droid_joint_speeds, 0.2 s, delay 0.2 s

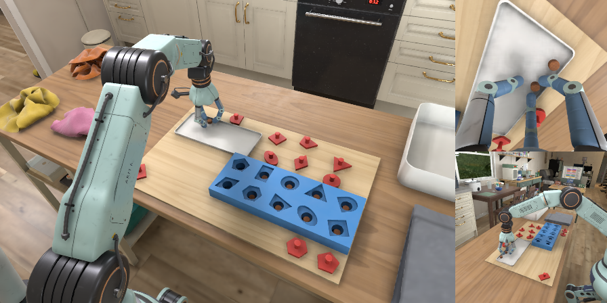R joints -16 42 65 -3 62 16, 582 175 833, 0 0 -100, 100 2 0, 30, tips 0 -23 147, 20 11 146, -20 11 146. Torso joints 172. Base. Camera -78 -353 1526, 57 40 -71, 50 -86 -8

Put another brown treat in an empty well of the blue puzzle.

[0.00, 0.00, 0.00, 0.00, -0.01, 0.00, 0.81, 0.000, 0.010, 0.000, -0.010, -0.005, 0.000, 0.008, -0.005, 0.000, 0.000, 0.000, 0.000, 0.00]
